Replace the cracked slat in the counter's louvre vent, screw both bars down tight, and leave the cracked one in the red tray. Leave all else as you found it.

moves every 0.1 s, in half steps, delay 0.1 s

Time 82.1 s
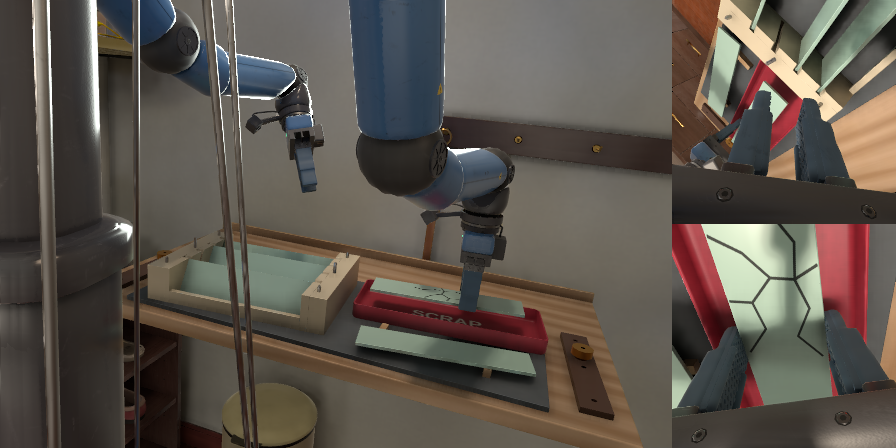C516 R567590455500600500526500597060e520520390 L492552487527582449496554584022e436493450

R503514500501502501500
R501530499
R503534497500502503500
R503530497
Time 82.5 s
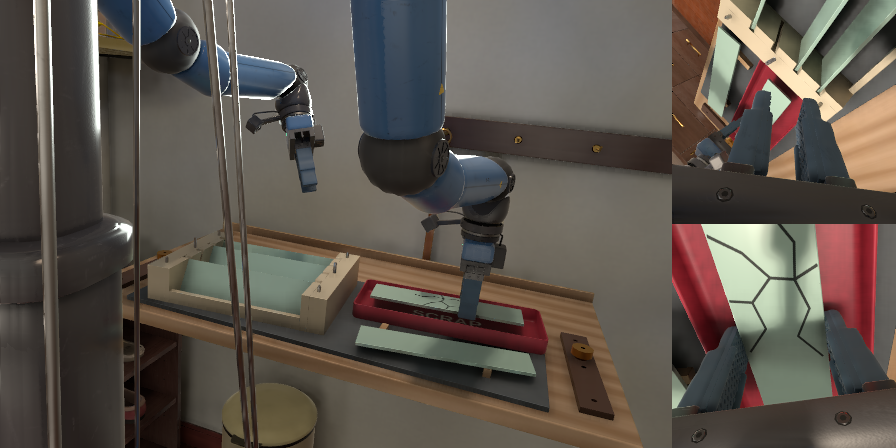C516 R567595454499600500527500596060e521520391 L493552488527582449496554584022e436493450

R501524499
R499516499500500500510
R499508499
hold
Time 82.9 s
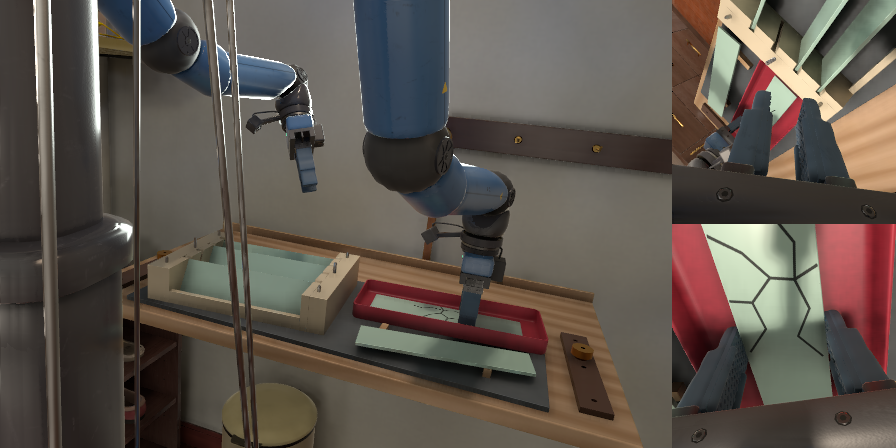C516 R567599454499600500527500596060e522519392 L493552488527582449496554584022e436493450

hold
hold
hold
R500472500
R499446496500500500513
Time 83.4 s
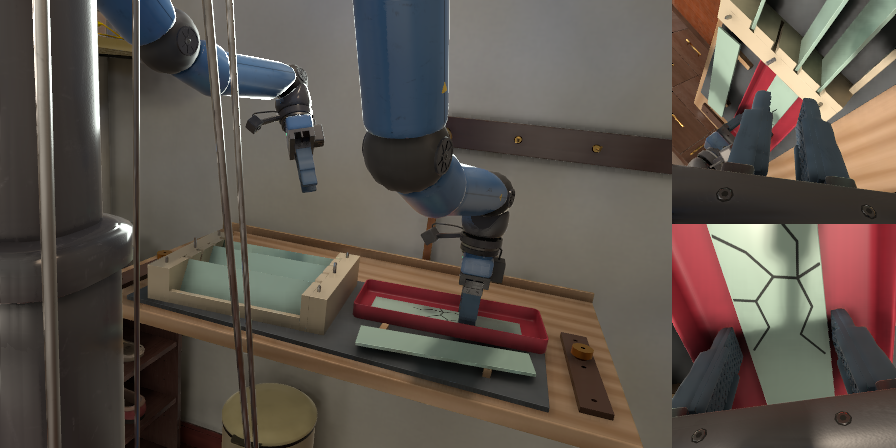C516 R567599454499600500527500596070e522519392 L493552487527582449496554584022e436493450

R494440475500498500500
R487446448500496500500
R482466424500494500500
R479486407500494500500
